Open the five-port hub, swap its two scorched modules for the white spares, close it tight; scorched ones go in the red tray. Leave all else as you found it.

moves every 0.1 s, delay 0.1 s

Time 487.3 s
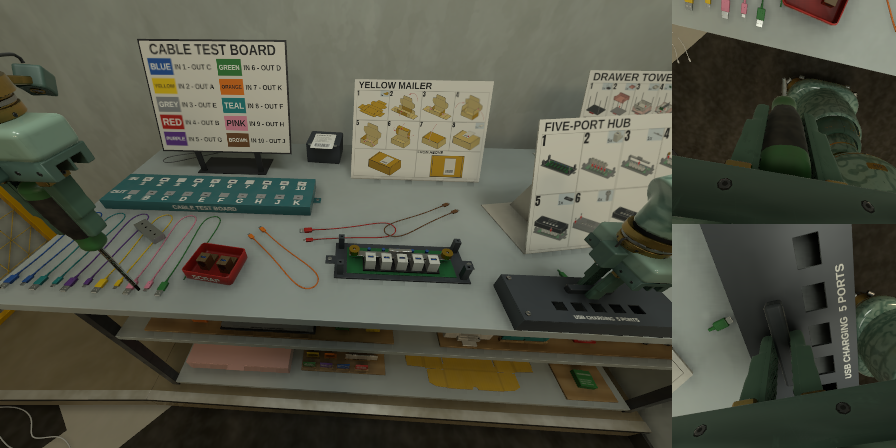C542 R620603319500600500495500400013e635542249 L423550306500600500600500494029e371514259

R500489500
R500491500
R500495499
hold
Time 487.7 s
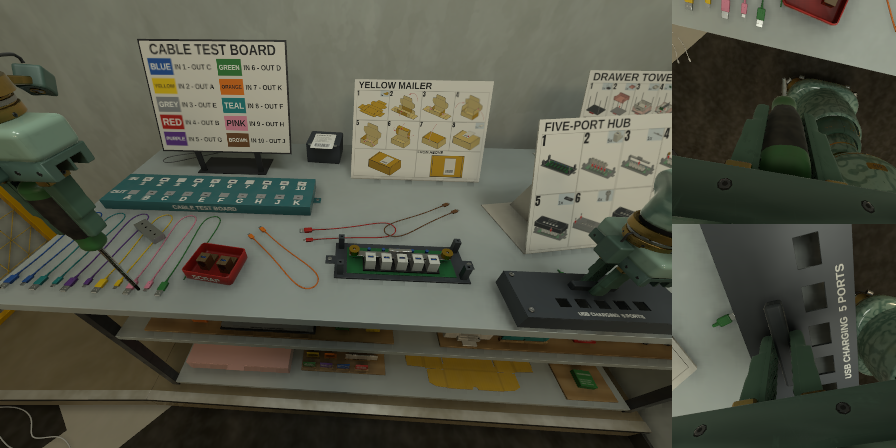C542 R620600319500600500495500400013e635542249 L423550306500600500600500494029e371514259

hold
R500480500
R496463502
R477467508
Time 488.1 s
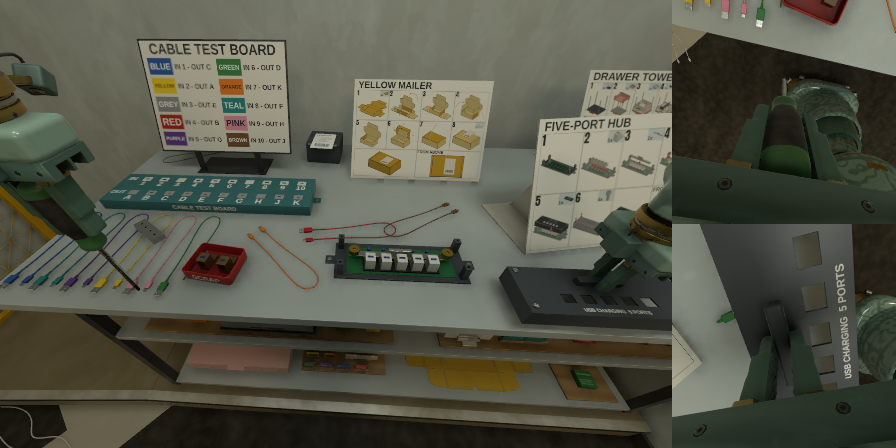C542 R620594319500600500495500400013e635541249 L423550306500600500600500494029e370514259

R457479514
R448488518
R446494519e484498534
R445496518e481498535
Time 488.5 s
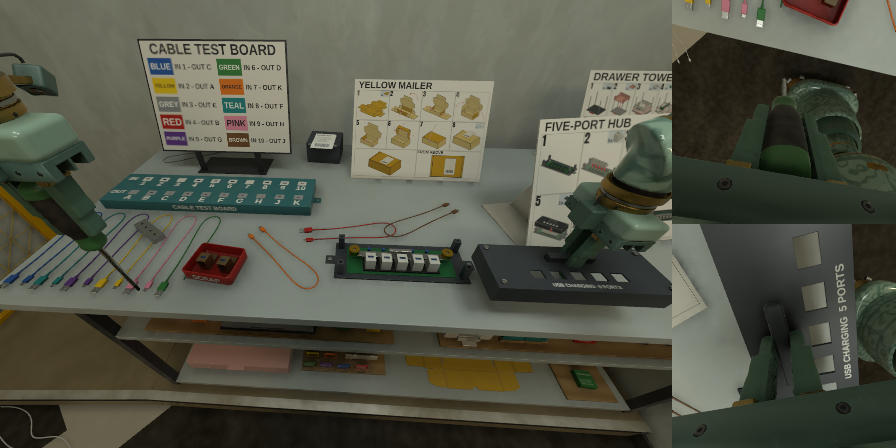C542 R601586326500600499495499400013e631539258 L423550306500600500600500494029e371514259

R445497518
R445498519
R445499519
R446500518
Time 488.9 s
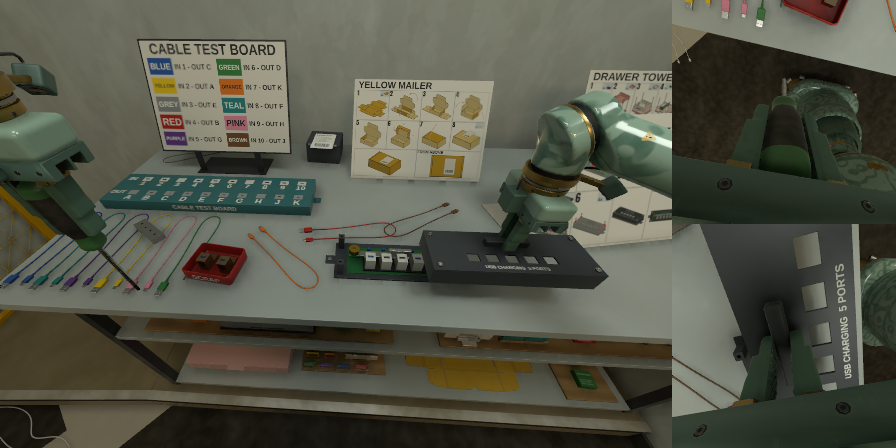C542 R576585334500600499495499400013e621538275 L423550306500600500600500494029e371514259

R446500518
R445501519
R445503519
R447508518
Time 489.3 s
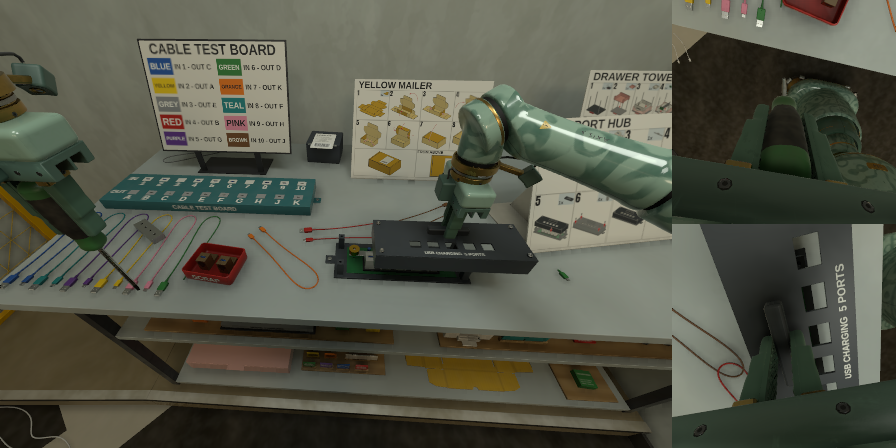C542 R552586343500600499495499400013e604539290 L423550306500600500600500494029e371514259

R453511516
R472508509
R491502503
hold
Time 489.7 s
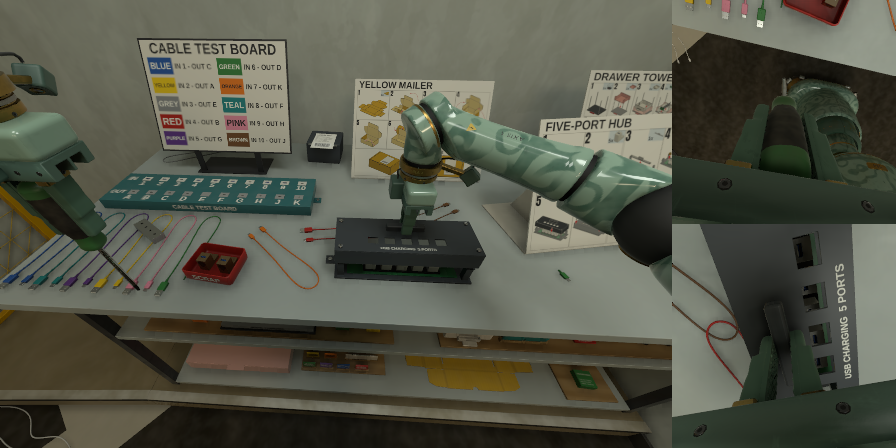C542 R535590348500600499495499400013e588541298 L424550306500600500600500494029e371514259

hold
hold
hold
R501501499500501500500
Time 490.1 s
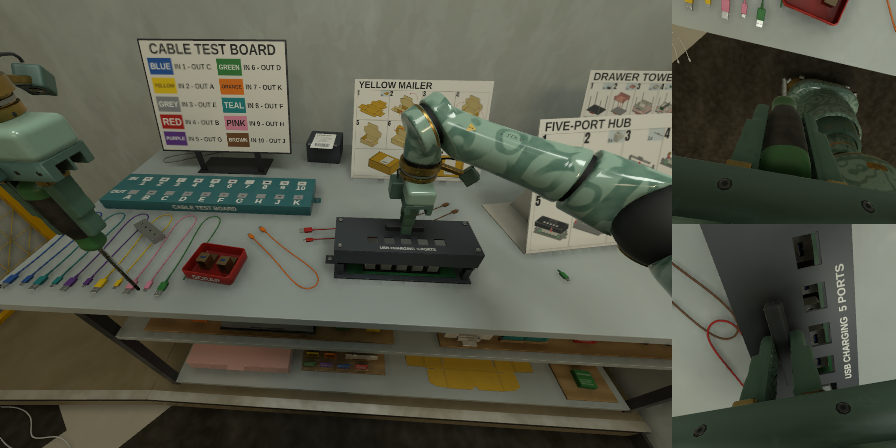C542 R535590348500600499495499400013e587541298 L423550306500600500600500494029e371514259

R502504499
R502504500
R501504500
R500507499
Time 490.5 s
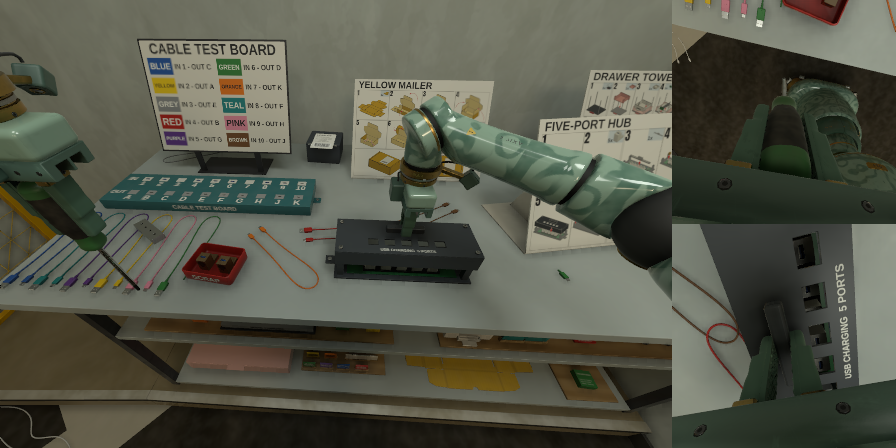C542 R536591348500600499494499400013e588542298 L423550306500600500600500494029e371514259

R500511499
R500512499
R500512499
R500507499
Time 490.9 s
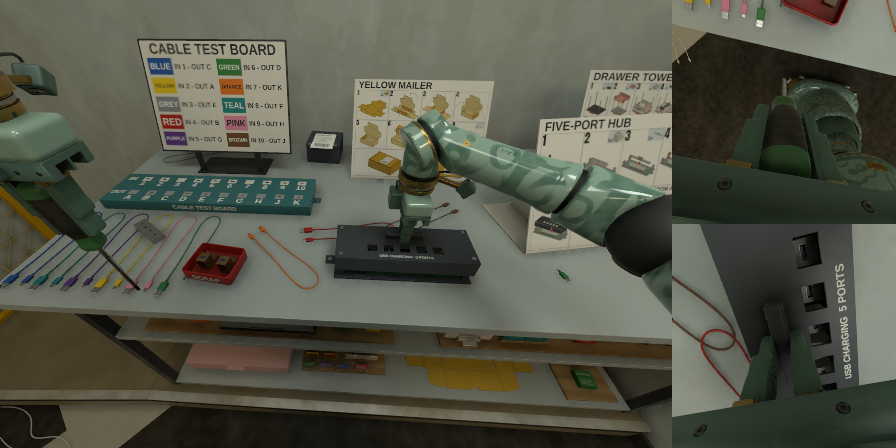C542 R536596348500600499494499400013e588545298 L423550306500600500600500494029e371514259

hold
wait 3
R500500500
R499501500
hold
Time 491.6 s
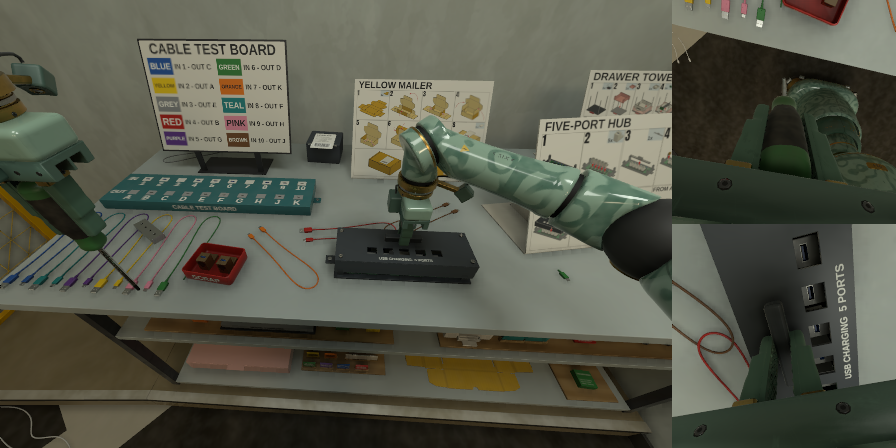C542 R536598348500600499494499400013e588546298 L423550306500600500600500494029e371514259

R500500499
R501501499
R500501499
R500501500
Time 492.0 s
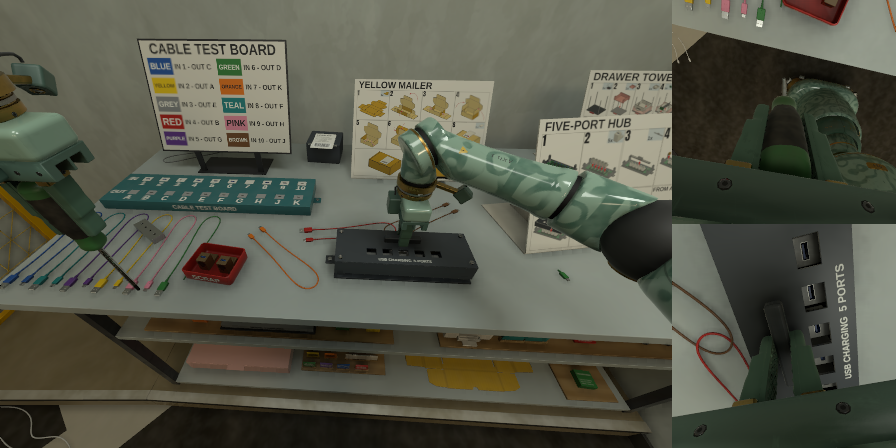C542 R536599348500600499494499400013e587547298 L423550306500600500600500494029e371514259

R500501500500499500500
R500501499
hold
hold
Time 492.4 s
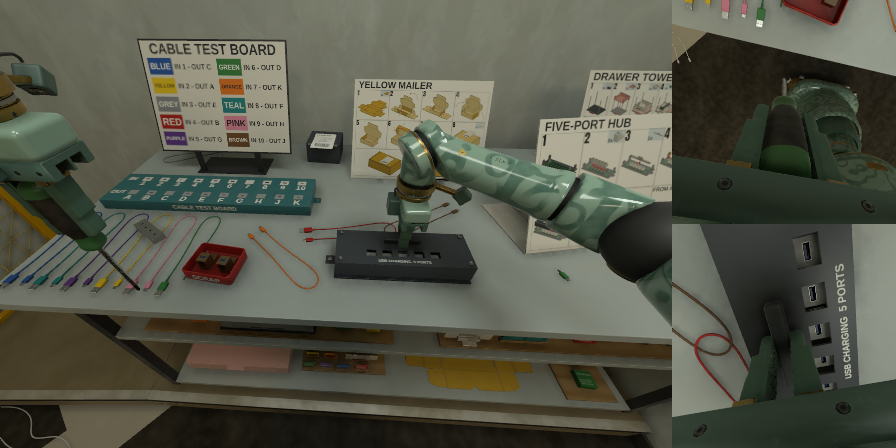C542 R536600348500600499495499400013e587547298 L423550306500600500600500494029e371514259

hold
R500495500
R500492500
R500493499
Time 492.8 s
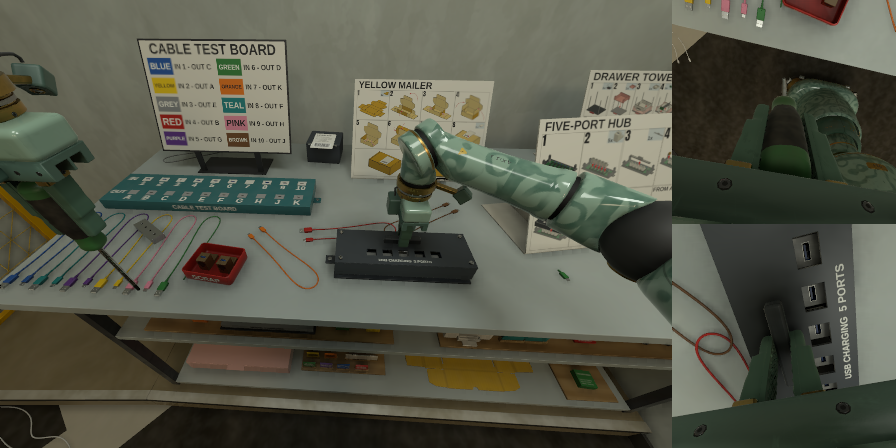C542 R536599348500600499495499400013e587547298 L423550306500600500600500494029e371514259

hold
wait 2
R500500499
R500501499500501500500
hold
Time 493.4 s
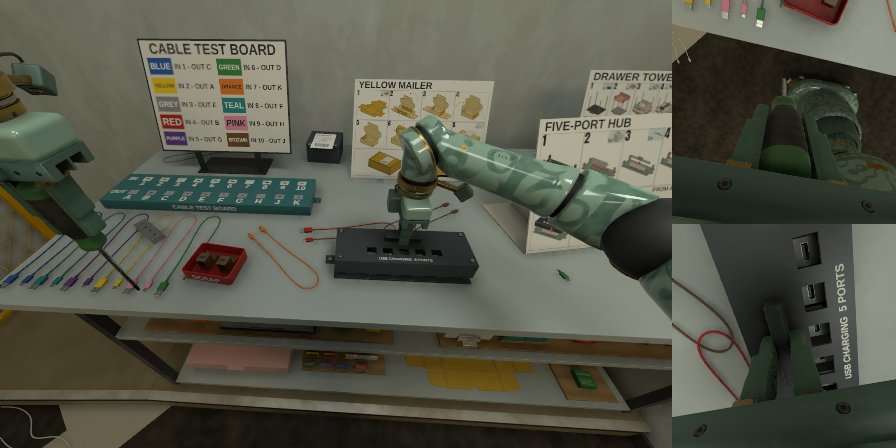C542 R536598348500600499495499400013e587546298 L423550306500600500600500494029e371514259

R500500500
R500501500
R500501499
R500501499
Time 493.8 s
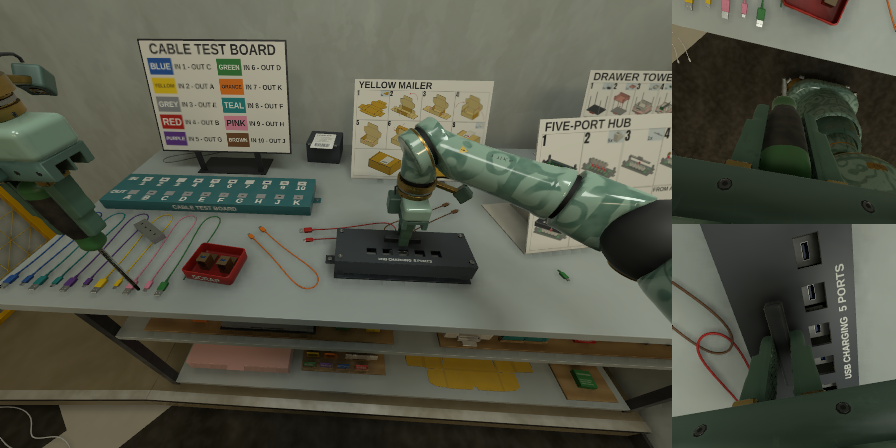C542 R536599348500600499494499400013e587547298 L423550306500600500600500494029e371514259

R500501499
R500501499
hold
hold
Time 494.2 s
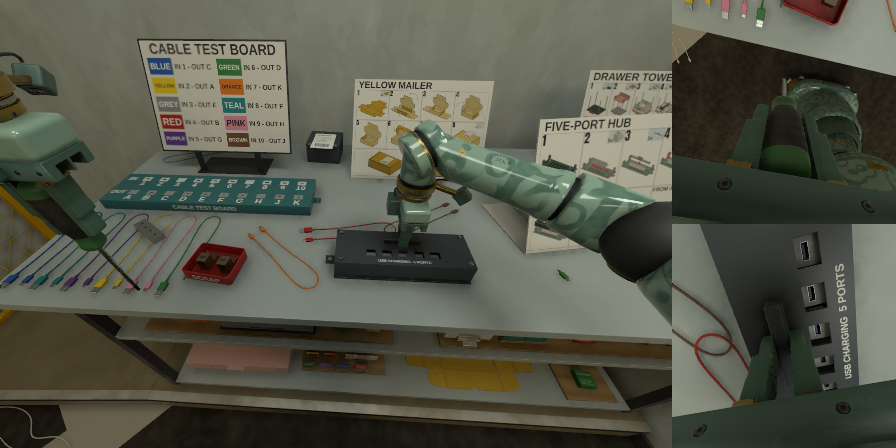C542 R536600348500600499494499400013e587547298 L423550306500600500600500494029e371514259

hold
R500495500
R500492500
R500494499
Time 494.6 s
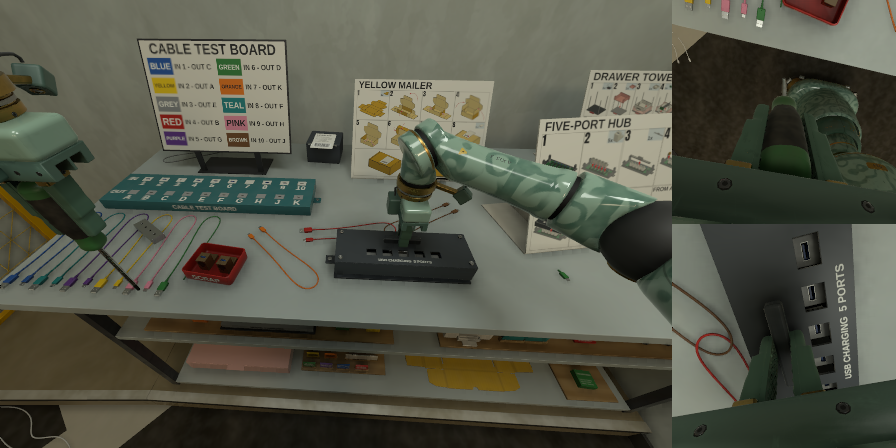C542 R536599348500600499494499400013e587547298 L423550306500600500600500494029e371514259

hold
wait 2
R500500499
R500501499
hold
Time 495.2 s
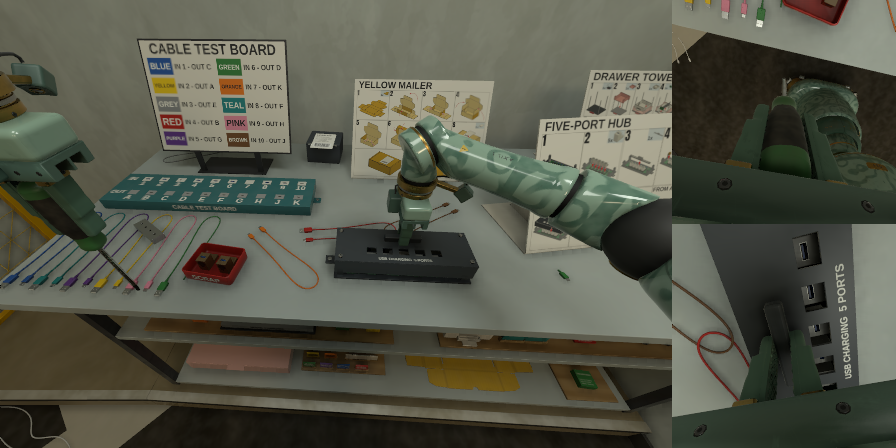C542 R536598348500600499494499400013e587546298 L423550306500600500600500494029e371514259

R500501500
R500501500
R500501499
R500501499
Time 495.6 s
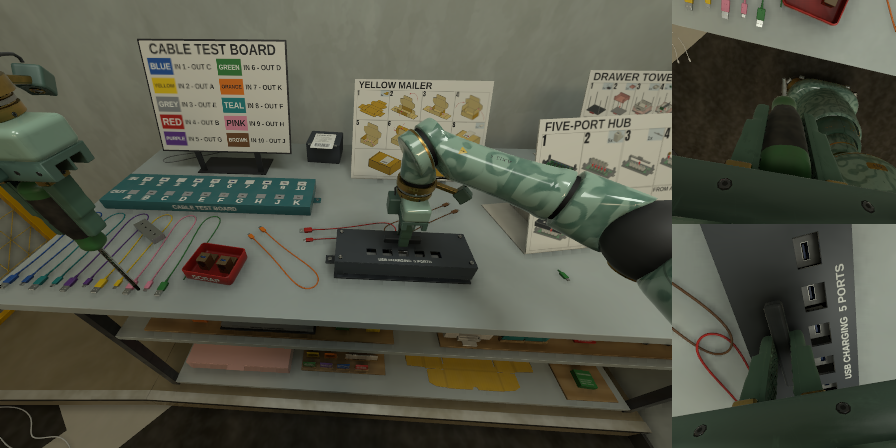C542 R536599348500600499494499400013e587547298 L423550306500600500600500494029e371514259

hold
hold
hold
R500503499500499500500
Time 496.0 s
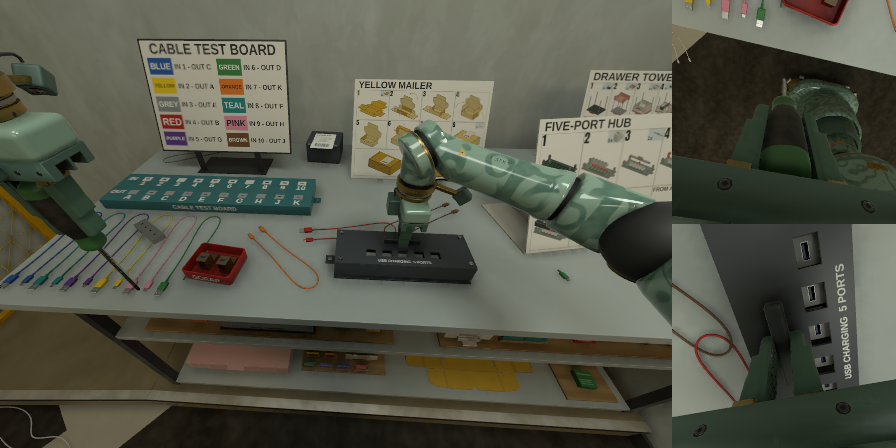C542 R536600348500600499494499400013e587547298 L423550306500600500600500494029e371514259

R500507499
hold
R501501500
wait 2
R501501500500500500521
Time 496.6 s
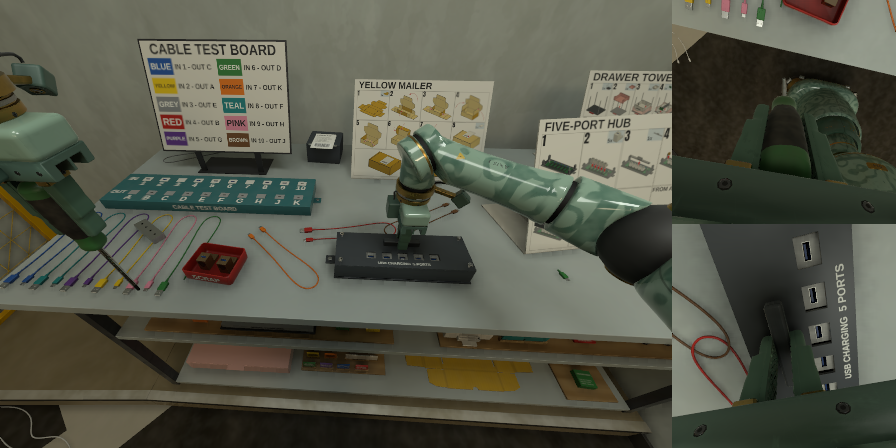C542 R536601348500600499495499400013e587548298 L423550306500600500600500494029e371514259

hold
hold
hold
R500494499
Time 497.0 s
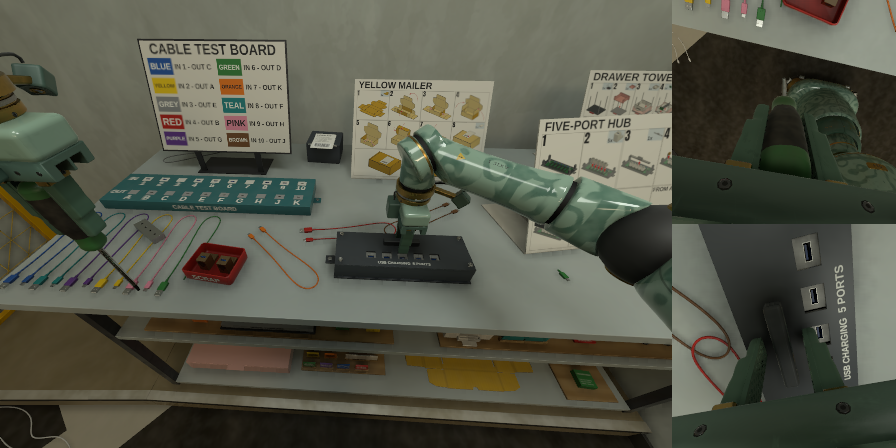C542 R536601348500600499495499400034e587548298 L423550306500600500600500494029e371514259

R500482499
R500475492
R499478479
R498487470
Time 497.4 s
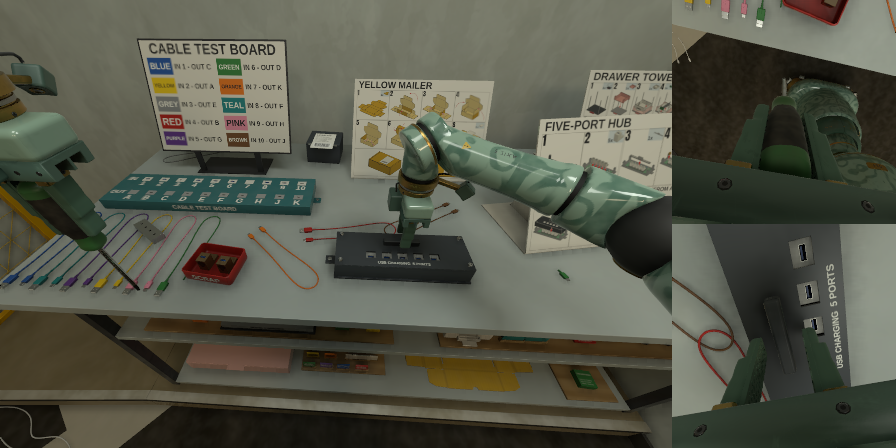C542 R536595347500600499495499400034e589545298 L423550306500600500600500494029e371514259

R498496465
R499501472
R500501486
hold
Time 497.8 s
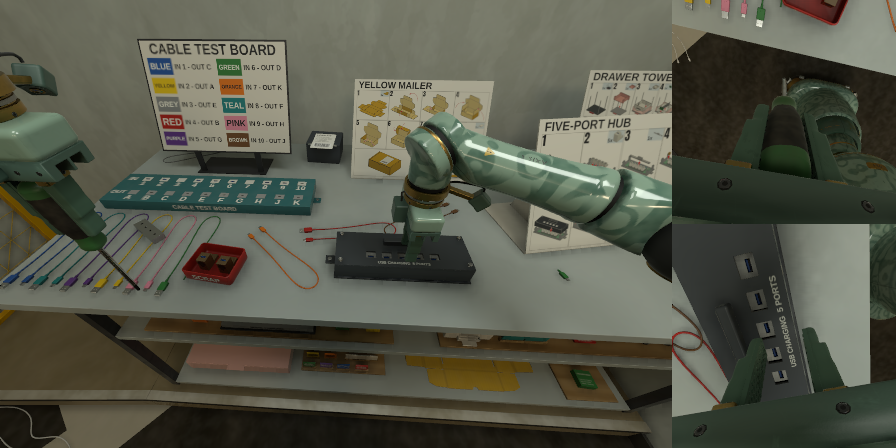C542 R535592334500600500495500400034e595545295 L423550306500600500600500494029e371514259

hold
hold
B501494500
B503484500
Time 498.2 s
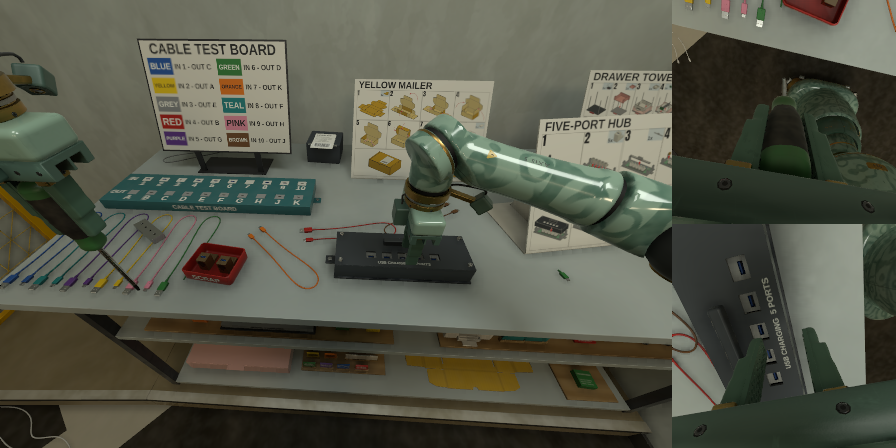C542 R535592333500600499495499400034e596545295 L423550306500600500600500494029e371514259

B505472500
B507462499
B508454499
B509447500
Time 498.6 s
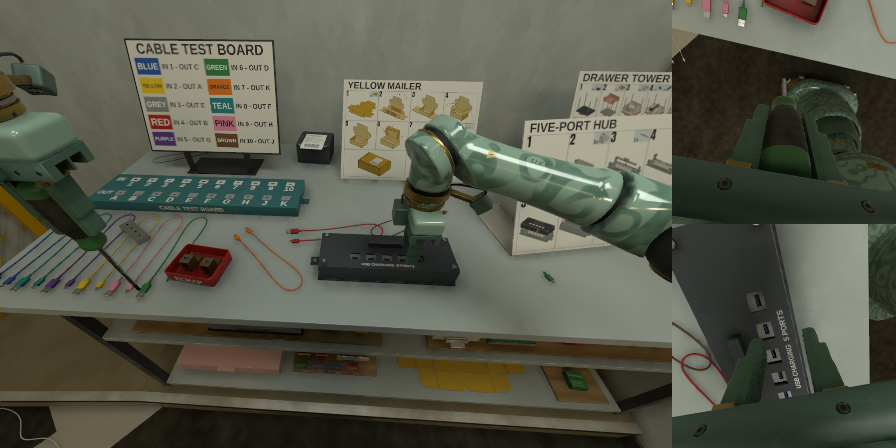C542 R535592333500600499495499400034e596545295 L424550306500600500600500494029e371514259

B511442500
B512438500
B511437500
B511439500
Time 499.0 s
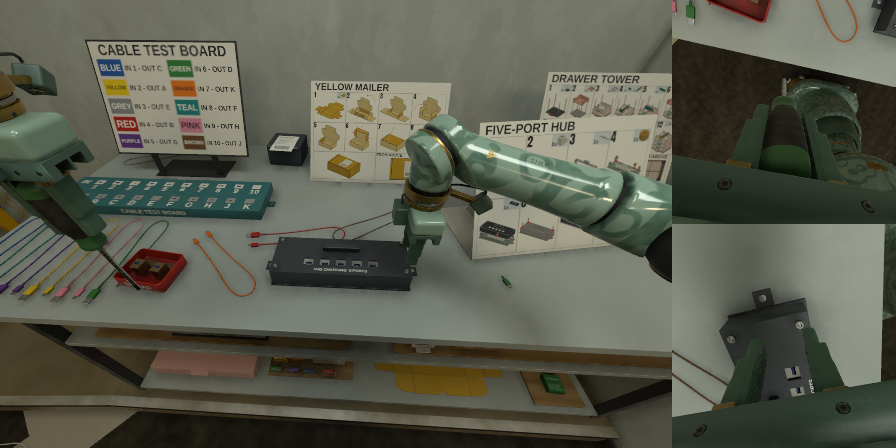C542 R535592333500600499495499400034e596545295 L423550306500600500600500494029e371514259

B511442499
B509447499
B508454500
B507462500
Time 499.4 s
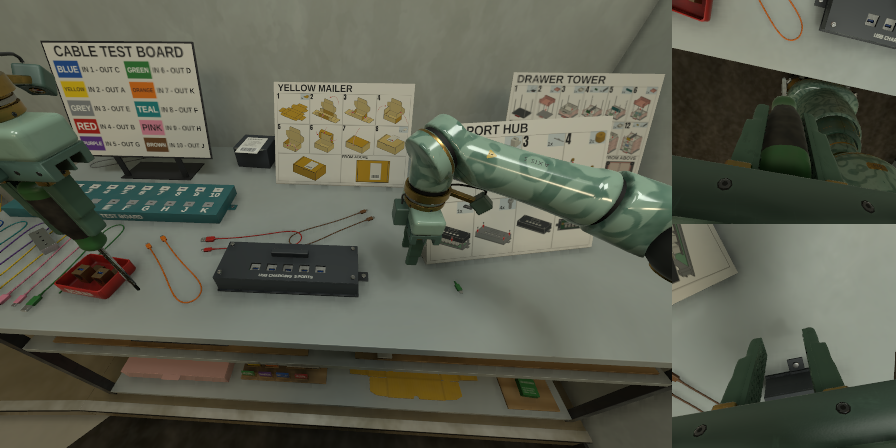C542 R535592333500600499495499400034e595545294 L423550306500600500600500494029e370514259

R498499499 B505473500
B503484500
hold
hold
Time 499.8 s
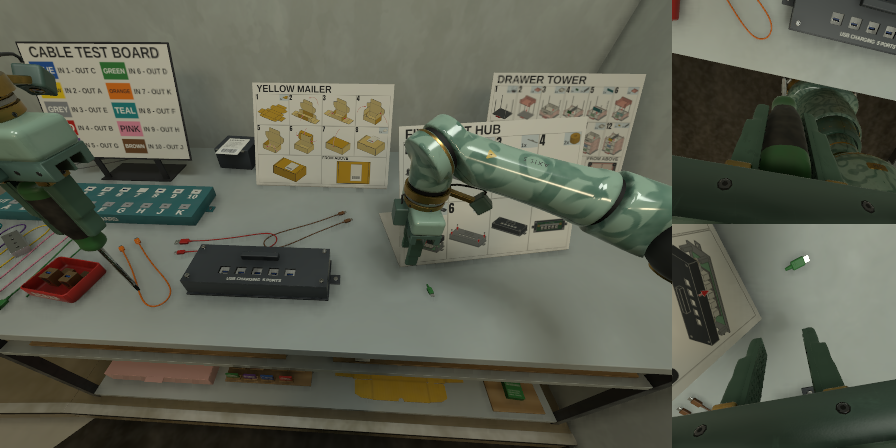C542 R535592333500600499495499400034e595545294 L423550306500600500600500494029e370514259

R515483487500500500503 L499504510500476500500 B500500500
R534467474500500500504 L502507521500453500500
R544465469 L504507524501446500500
R545467467 L502508523501445500500
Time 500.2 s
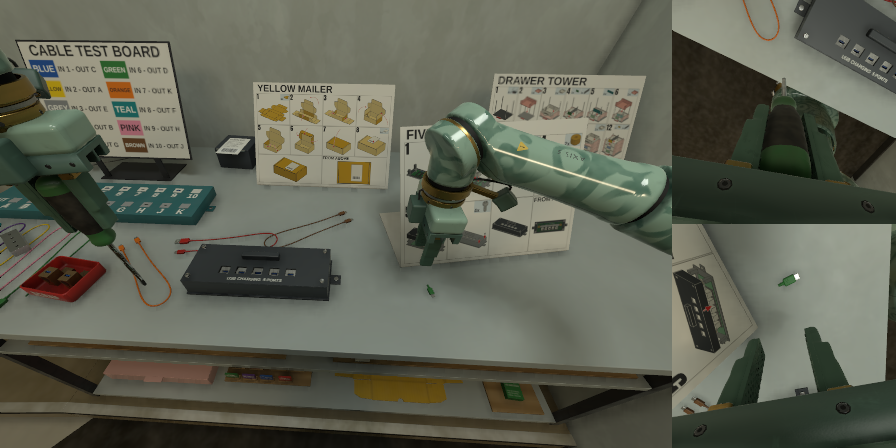C542 R542585328500600499495499400038e603541290 L424552311500600499596500529029e373512261

R544468466 L500510523501444500500
R544470466500500500500 L501510523501445500500
R545471466 L502512521501445500500
R546470465 L501515517501448500500
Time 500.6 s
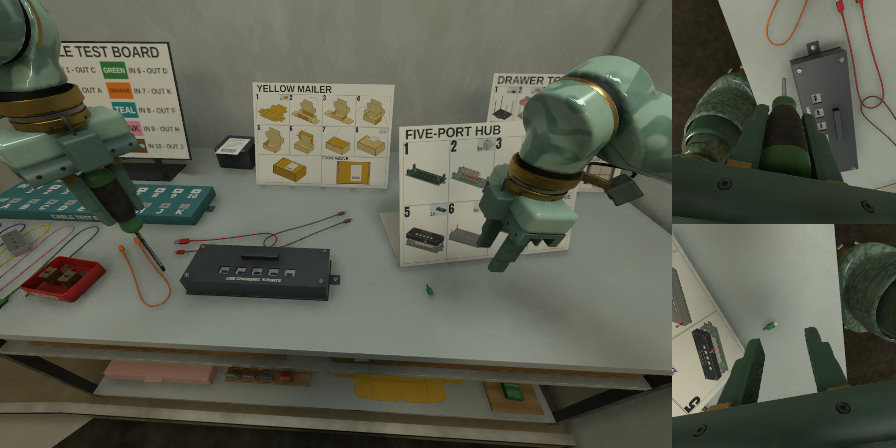C542 R562572314500600500495500400038e621534275 L424557321500600499542501591029e377507266

R545470465 L500510510501468500500
R541472468 L500502503501489500500
R525483480
R508494492
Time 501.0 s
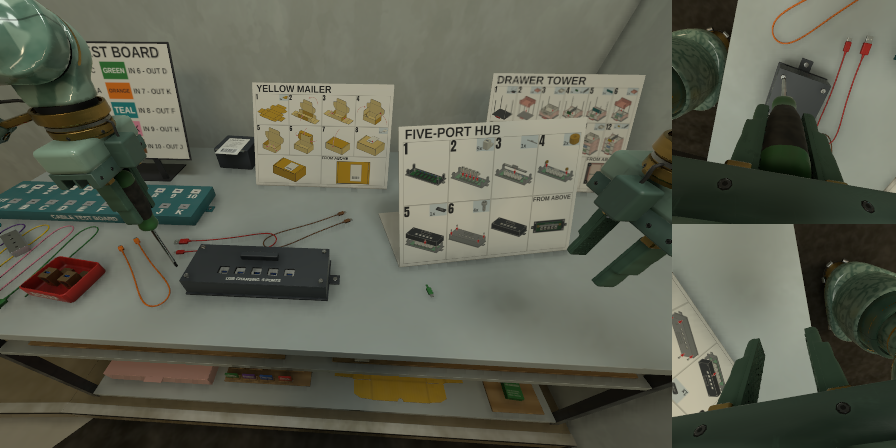C542 R581559299499600501495501400038e632529254 L425561326500600500493500600029e379505269

R501499499
L499500500
L500500499
L503506499
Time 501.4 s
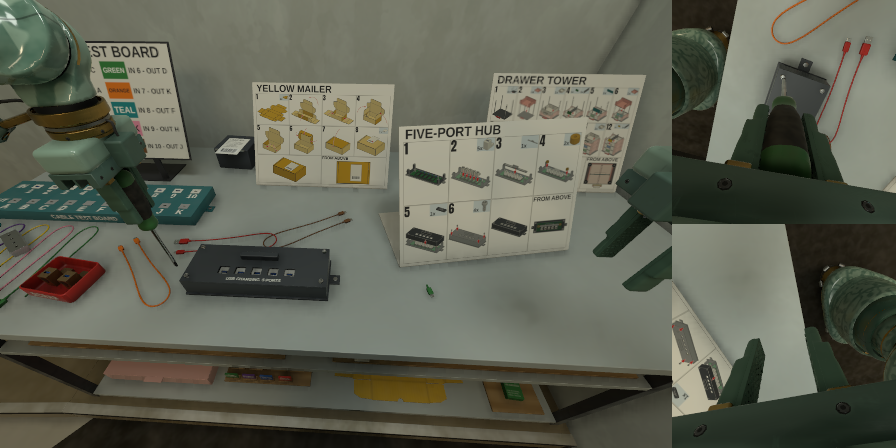C542 R583558297500600500495500400038e633528252 L425561326500600500493500600029e379505269

L505513500
L504509500
L501502500
hold
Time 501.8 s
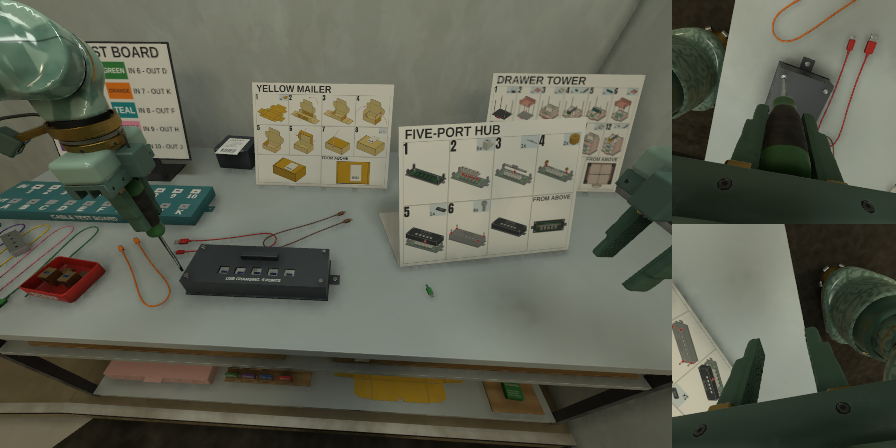C542 R583558297500600500495500400038e633528252 L426565326500600500493500600029e380506270

hold
L501503499
L501506499
L501505499
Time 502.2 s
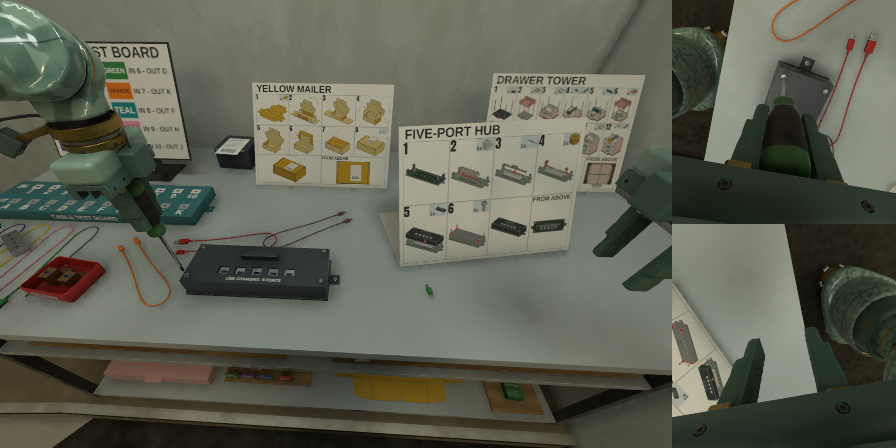C542 R583558298500600500495500400038e633528252 L426565326500600500493500600029e379507270

L500503499
L500505500
L500506500
L500504499
